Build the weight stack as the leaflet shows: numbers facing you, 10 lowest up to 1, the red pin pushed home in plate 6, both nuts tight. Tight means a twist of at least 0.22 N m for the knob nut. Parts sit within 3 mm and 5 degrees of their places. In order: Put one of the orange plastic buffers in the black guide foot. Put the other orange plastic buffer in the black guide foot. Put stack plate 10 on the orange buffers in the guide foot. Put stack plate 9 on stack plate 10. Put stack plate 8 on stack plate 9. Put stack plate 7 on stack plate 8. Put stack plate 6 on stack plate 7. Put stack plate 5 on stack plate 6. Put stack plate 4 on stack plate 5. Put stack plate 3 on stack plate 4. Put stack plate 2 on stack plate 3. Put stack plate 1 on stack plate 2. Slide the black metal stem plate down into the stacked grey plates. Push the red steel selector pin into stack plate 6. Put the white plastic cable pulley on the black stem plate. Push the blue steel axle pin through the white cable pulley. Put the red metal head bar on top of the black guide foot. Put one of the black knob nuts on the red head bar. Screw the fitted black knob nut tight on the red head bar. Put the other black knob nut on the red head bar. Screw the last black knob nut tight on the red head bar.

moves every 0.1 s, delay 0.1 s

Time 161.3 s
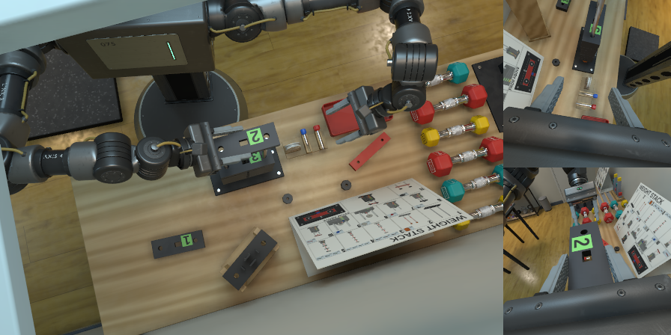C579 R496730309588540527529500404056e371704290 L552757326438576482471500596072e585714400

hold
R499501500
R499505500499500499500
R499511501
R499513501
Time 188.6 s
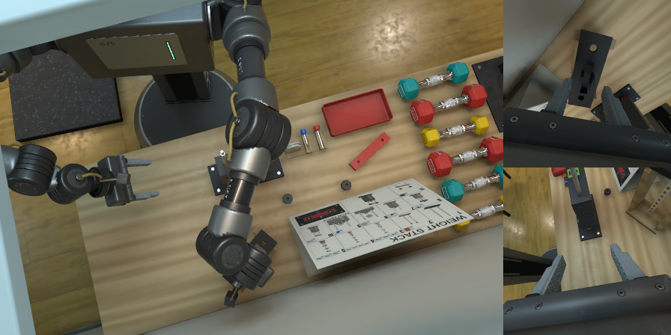C579 R437757292562576518529500404072e333694298 L499762241500600500423500564048e502691305

hold
hold
hold
R501500500 L502500500
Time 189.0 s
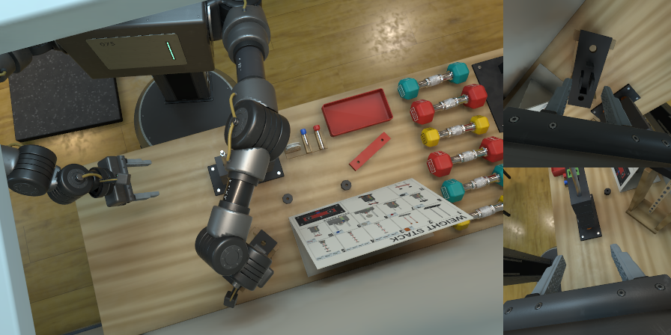C579 R437757292562576518529500404072e333694298 L498762241500600500423500564048e502691305

R501501499 L502500500
hold
hold
hold
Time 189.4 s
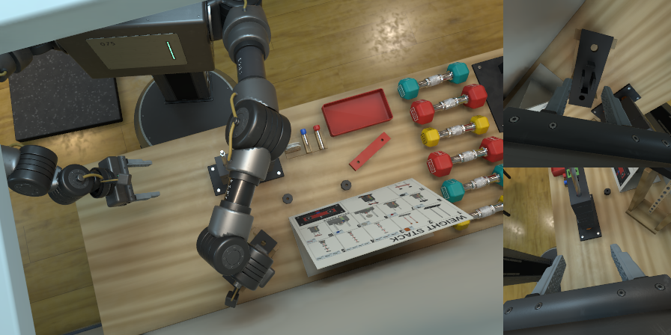C579 R438757291562576518529500404072e333694298 L499762241500600500423500564048e502691305

L500501500
L500507500
L500515500
L500522500
L500525500
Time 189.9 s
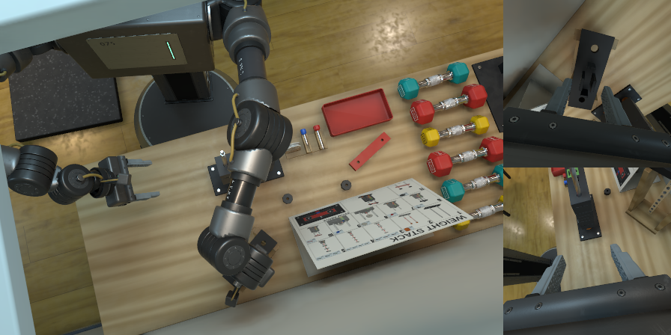C579 R437757291562576518529500404072e333694298 L499765241500600500423500564048e504692305

L499519500
L499511501
L499505501
hold
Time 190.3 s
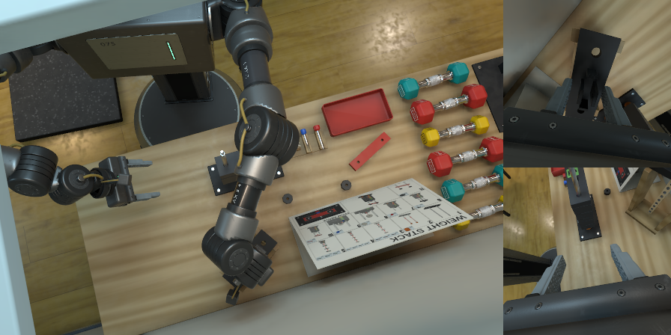C579 R438757291562576518529500404072e333694298 L499773241500600500423500564048e507696304

hold
L501499500500500500460
L500499500500500500460
L500500500500500500460
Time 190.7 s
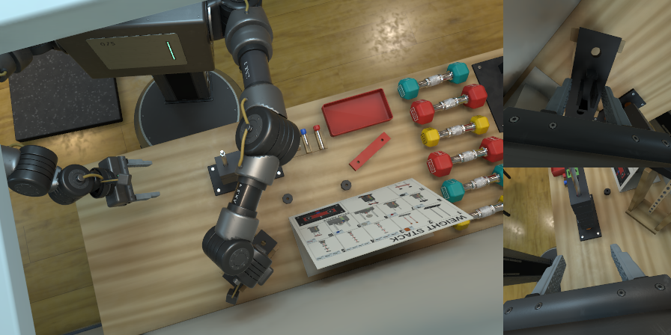C579 R438757291562576518529500404072e333694298 L499773241500600500423500564046e507696304

L500500500500500500461
hold
hold
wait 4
L500500500
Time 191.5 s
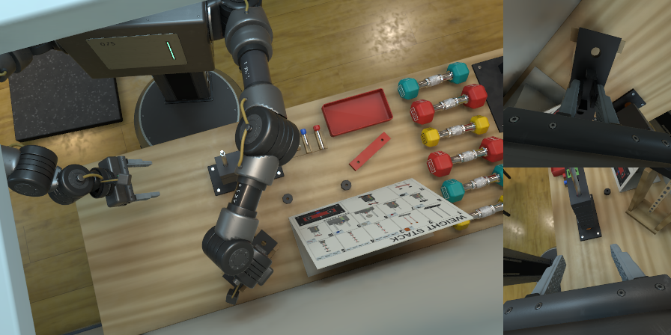C579 R438757291562576518529500404072e333694298 L499773241500600500423500564025e507696304

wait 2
L499495500
L499488501
L498478505
L496467511
L493455520499503500500
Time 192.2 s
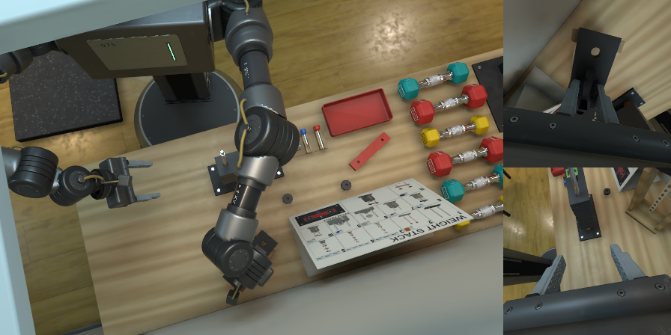C579 R438757291562576519529500404072e333694298 L499771241500600501423500564025e507694304

L491450527499506500500e510460523
L490452534500511500500e514458529
L489457540500515500500e516460531
L490458542500520500500e517463533
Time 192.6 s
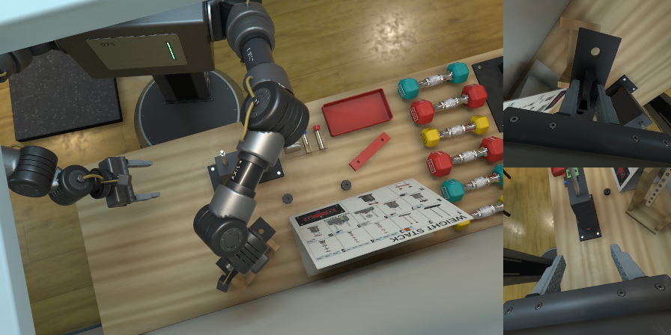C579 R438757291562576518529500404072e333694298 L496754251500600500429500570025e511680312

L492456543500523500500e514463535
L497454541500523500500e507460540
L502454540500520500500e504462542
L506456540500516500500e507467542
